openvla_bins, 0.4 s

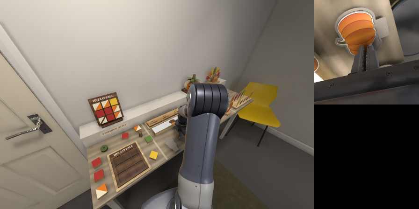R 172 227 759, 2 82 57, 42 51 -75, 5. Base. Camera 664, 0 -81 -59

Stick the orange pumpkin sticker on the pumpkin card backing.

130 129 130 128 128 128 31 128 128 128
